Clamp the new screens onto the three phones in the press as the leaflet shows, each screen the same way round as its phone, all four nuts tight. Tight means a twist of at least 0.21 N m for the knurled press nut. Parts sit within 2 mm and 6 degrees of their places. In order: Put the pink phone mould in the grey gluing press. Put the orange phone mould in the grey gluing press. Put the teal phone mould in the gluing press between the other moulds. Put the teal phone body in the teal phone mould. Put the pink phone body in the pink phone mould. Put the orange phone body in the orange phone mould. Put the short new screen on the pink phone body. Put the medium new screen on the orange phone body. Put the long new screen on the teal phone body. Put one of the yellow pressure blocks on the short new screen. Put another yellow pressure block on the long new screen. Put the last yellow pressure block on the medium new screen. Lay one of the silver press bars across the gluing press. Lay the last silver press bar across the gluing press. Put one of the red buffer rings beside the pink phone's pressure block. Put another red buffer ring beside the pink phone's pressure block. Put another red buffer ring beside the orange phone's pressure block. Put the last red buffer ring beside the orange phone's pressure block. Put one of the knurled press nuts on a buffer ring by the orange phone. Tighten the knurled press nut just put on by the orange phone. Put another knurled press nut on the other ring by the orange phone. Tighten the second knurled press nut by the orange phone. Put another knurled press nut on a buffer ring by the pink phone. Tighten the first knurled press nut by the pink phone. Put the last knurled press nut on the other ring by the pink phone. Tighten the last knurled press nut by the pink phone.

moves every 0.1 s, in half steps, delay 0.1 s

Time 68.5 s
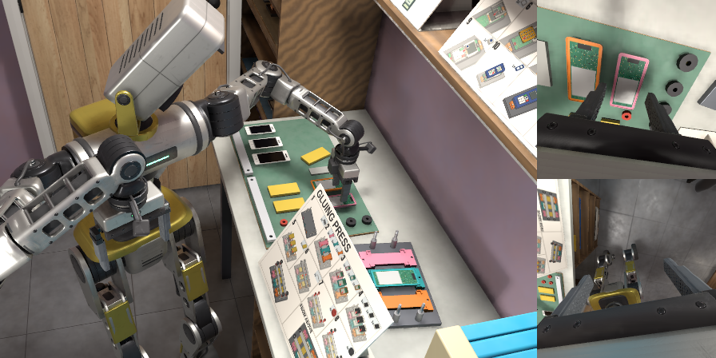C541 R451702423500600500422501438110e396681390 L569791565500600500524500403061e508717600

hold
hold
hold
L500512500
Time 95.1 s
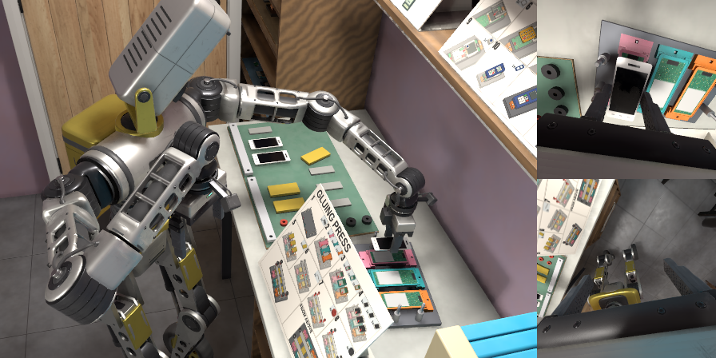C541 R479702435500600500449500414110e439681385 L598786509499600500510501401046e545712554

L500542504
L501522503
hold
hold
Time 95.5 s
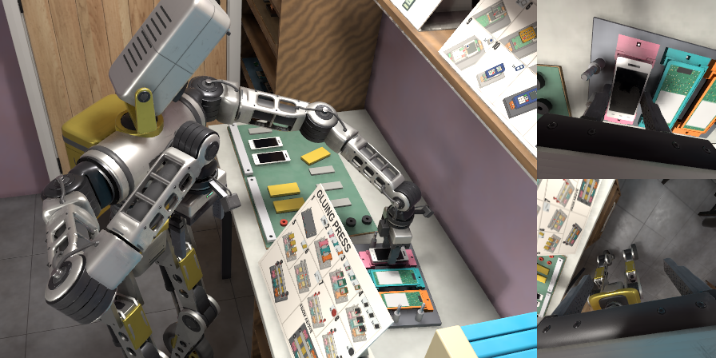C541 R479702435500600500449500414110e439681385 L598796510500600501510501401046e544717551

hold
hold
L500502500503500499500
L500504500
L500504500
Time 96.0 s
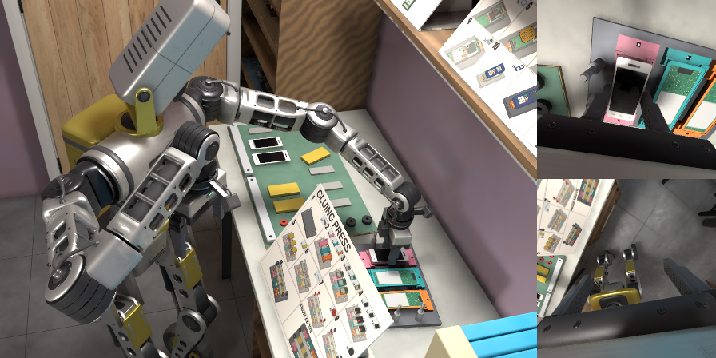C541 R479702435500600500449500414110e439681385 L598796510500600502510501401046e544717551

L501504503
L500504500
hold
L500502500
hold
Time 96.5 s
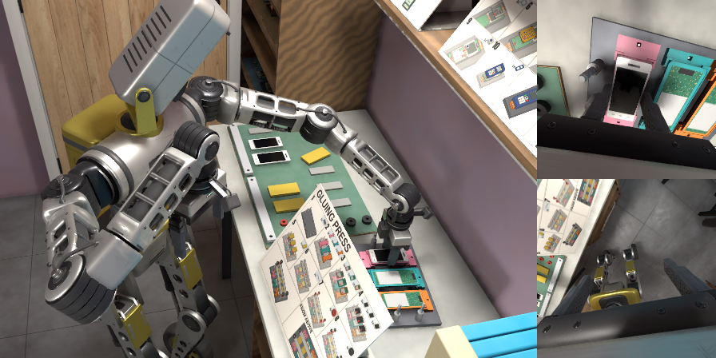C541 R479702435500600500449501414110e439681385 L598797510501600502510501401046e544718550

hold
L500502500500500500510
L500502500500500500506
hold
hold
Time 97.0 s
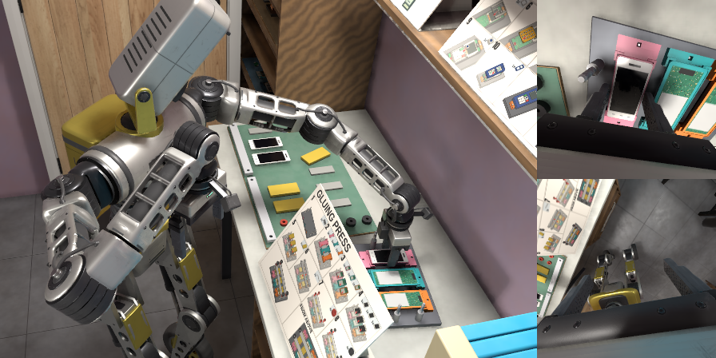C541 R479702435500600500449500414110e439681385 L598797510500600501510501401052e544718550

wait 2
L500478500
L500452500500500500509
L502424501
L498404504
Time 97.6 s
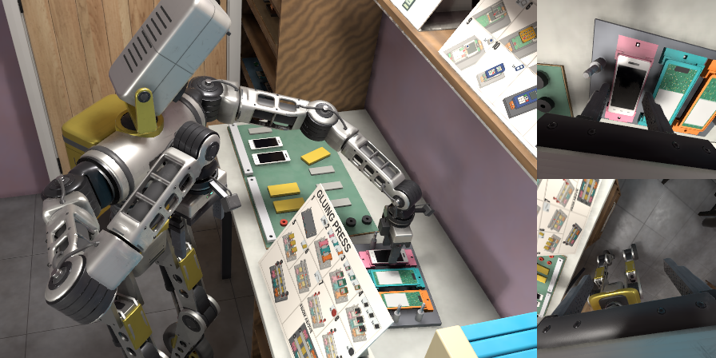C541 R479702435500600500449500414110e439681385 L598792510501600501510501401061e544715552

L493386515
L487378529499498502500e499436552
L476384555
L462402580499498502500
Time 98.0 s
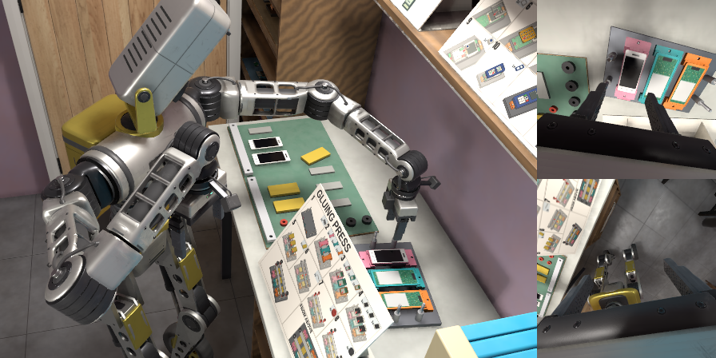C541 R479702435500600500449501414110e439681385 L597769513501600501511501401061e545703561

L455430600
L449454613499498502500
L445476622
L444490626
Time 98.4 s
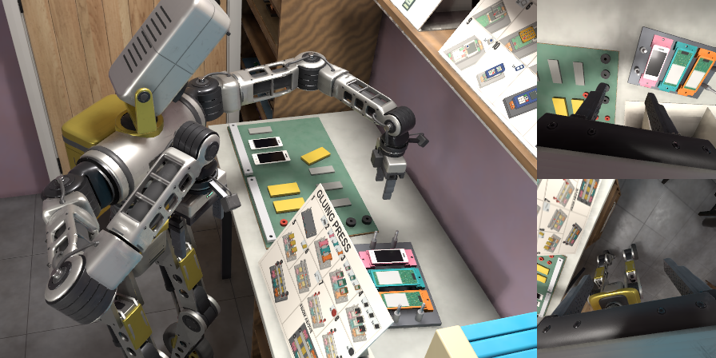C541 R479702435500600500449501414110e439681385 L588752533501600500512500401061e537697584

L444498626499498502500
L442500625
L443502623
L447502619502498501500
